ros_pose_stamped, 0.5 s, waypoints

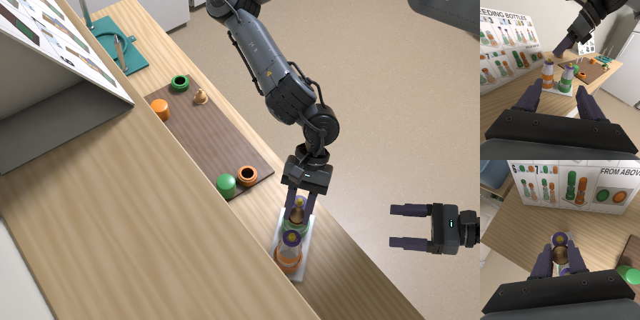R 464 -147 187, 53 12 -84, 22 -98 -1, 30. L 378 43 181, 33 -92 -21, -94 -34 0, 66. Base. Camera 977 -1 1197, -47 -27 -84, -50 86 1
right_pose: {position: {x: 0.4644, y: -0.1470, z: 0.1868}, orientation: {x: -0.953, y: -0.105, z: -0.281, w: 0.034}}
right_gripper: {position: 0.0299}
left_pose: {position: {x: 0.3784, y: 0.0434, z: 0.1806}, orientation: {x: 0.637, y: -0.447, z: 0.514, w: 0.360}}
left_gripper: {position: 0.0660}
base: {forward: 0.0000, left: 0.0000, turn_left: 0.000}

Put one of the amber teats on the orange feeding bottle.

right_pose: {position: {x: 0.4983, y: -0.1384, z: 0.1738}, orientation: {x: -0.953, y: -0.105, z: -0.281, w: 0.035}}
right_gripper: {position: 0.0267}
left_pose: {position: {x: 0.3786, y: 0.0436, z: 0.1807}, orientation: {x: 0.637, y: -0.448, z: 0.514, w: 0.360}}
base: {forward: 0.0000, left: 0.0002, turn_left: 0.000}
